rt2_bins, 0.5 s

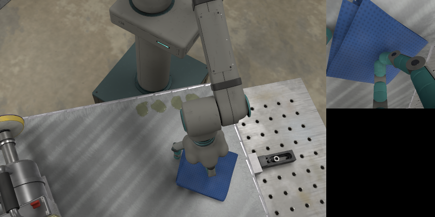R 466 485 889, -5 23 -97, -22 95 23, 56, tips 0 -97 178, 8 3 178, -7 3 178. Camera 801 496 1819, -40 -21 -89, -53 85 4

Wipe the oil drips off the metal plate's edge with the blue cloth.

0 128 128 129 122 126 128 208 128 134 128 123 125 127 133 125 127
